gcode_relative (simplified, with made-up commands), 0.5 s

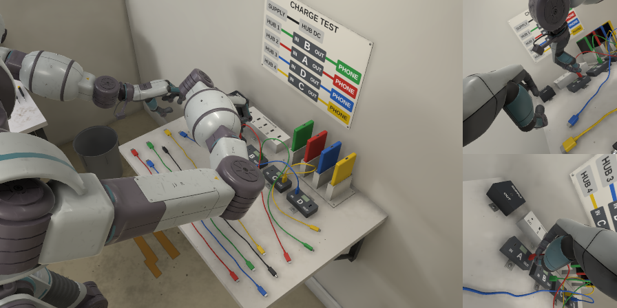R 731 141 871, 3 -37 -93, 100 4 2, 0, tips 24 51 152, 28 70 153, 9 54 93. L 611 350 898, 55 -15 -82, -79 22 -57, 13, tips 24 -35 133, 26 -82 135, 9 -54 92. Base. Camera 73 -696 1882, 41 55 -73, 80 -60 0

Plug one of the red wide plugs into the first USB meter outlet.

T1 G91 G1 X-1.1 Y0.2 Z-6.7 A0.0 B-0.1 C-3.1 S0.0
T1 M100 (index) -0.3 1.7 1.1
T2 G91 G1 X0.0 Y0.0 Z0.0 A0.0 B0.0 C0.0 S13.0
